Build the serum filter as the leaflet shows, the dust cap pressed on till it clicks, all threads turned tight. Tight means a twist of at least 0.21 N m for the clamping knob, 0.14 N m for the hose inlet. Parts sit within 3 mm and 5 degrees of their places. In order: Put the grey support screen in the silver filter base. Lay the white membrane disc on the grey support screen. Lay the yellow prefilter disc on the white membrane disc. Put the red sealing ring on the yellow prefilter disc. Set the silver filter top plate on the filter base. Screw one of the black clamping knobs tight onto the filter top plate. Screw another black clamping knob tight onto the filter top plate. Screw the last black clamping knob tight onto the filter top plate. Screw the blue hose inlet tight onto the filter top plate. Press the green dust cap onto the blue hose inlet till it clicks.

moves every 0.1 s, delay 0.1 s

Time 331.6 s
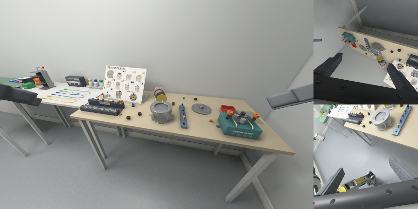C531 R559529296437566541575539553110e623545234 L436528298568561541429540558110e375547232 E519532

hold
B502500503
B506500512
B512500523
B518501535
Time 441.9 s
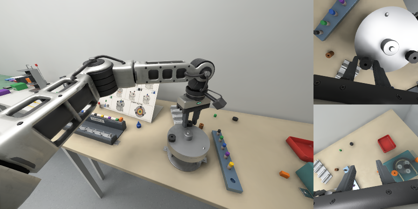C531 R608525303530582549581505442050e623513220 L533574330500600500411500455036e461522319 E519532

L500500500499441501500
L500500500500445500500
L500500500500465500500
L500500500500487500464
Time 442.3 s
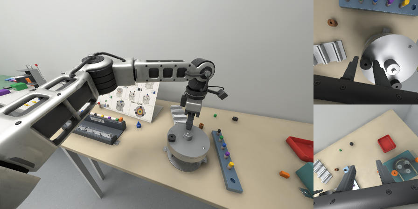C531 R608525303530582549581505442050e623513220 L533574330500600500470500405036e461520319 E519532

hold
hold
hold
hold
hold
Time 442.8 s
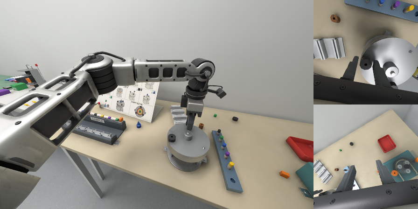C531 R608525303530582549581505442050e623513220 L533574330500600500475500403030e461519319 E519532

L500500500500504500500
L500500500500524500500
L500500500500546500500
L500500500500556500500
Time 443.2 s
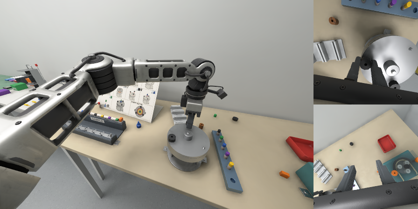C531 R608525303530582549581505442050e623513220 L533574330500600500461500408026e461520319 E519532

L500500500500558499500
L500500500500559499500
L500500500500559499500
L500500500500559499500
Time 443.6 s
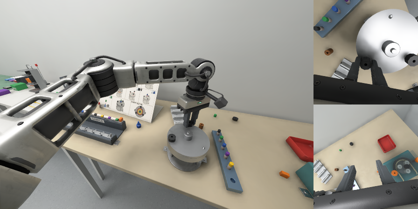C531 R608525303530582549581505442050e623513220 L533574330500600500405500468026e461522319 E519532

L500501500500559499500
R500500500 L500500500500559499500
L500500500500559499500
L500500500500559499500
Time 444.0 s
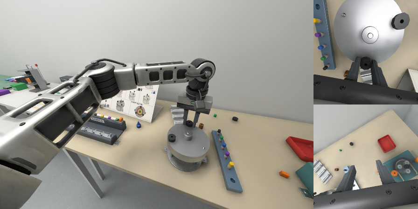C531 R608525303530582549581505442050e623513220 L533574330499600500415500552026e462524320 E519532

L500500500500559499500
L500501500500559499500
L499501500499559499500
L499500500499559499500
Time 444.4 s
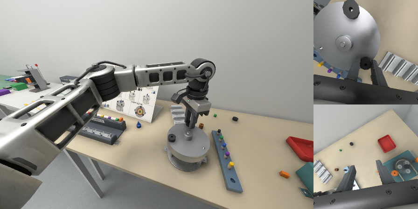C531 R608525303530582549581505442050e623513220 L533574330500600500485500599026e462526320 E519532

L499500500500559500500
L499500500500559500500
L500500500500559500500
L500501500500559500500
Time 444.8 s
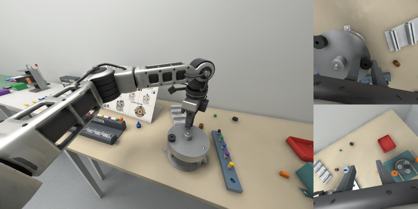C531 R608525303530582549581505442050e623513220 L533574330500600500566500575026e461527320 E519532

L500501500500559500500
L500500500500559499500
L500500500500559499500
L500500500500559499500
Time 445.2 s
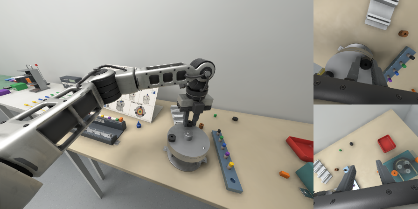C531 R608525303530582549581505442050e623513220 L533574330500600500600500498026e462528320 E519532

L500500500500559499500
L500501500500559499500
L500501500500555499500
L500500500500534499500
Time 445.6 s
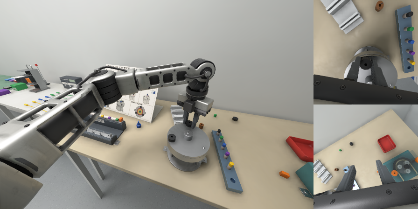C531 R608525303530582549581505442050e623513220 L533574330500600500563500422026e462529320 E519532

L500500500500513500500
hold
hold
L500500500500500500510
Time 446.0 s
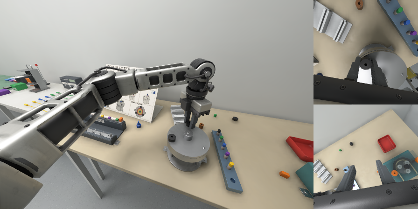C531 R608525303530582549581505442050e623513220 L533574330500600500536500407026e462529320 E519532

hold
hold
hold
L500500500499495500500
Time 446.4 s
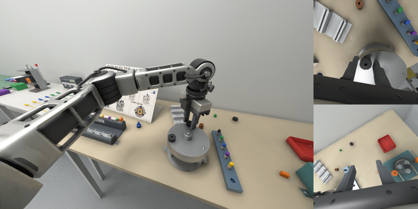C531 R608525303530582549581505442050e623513220 L533574330500600500536500407036e462529320 E519532

L500500500499475500500
L500500500500454500500e500496500
L500500500500444500500
L500500500500442500500
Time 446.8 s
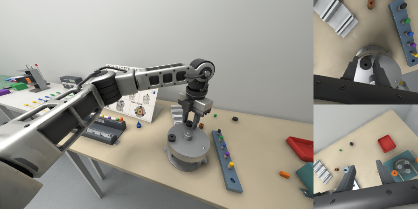C531 R608525303530582549581505442050e623513220 L533574330500600500566500425036e462529320 E519532

L500501500500441500500
L500500500500441501500
L500500500500441501500
L500500500500441500500
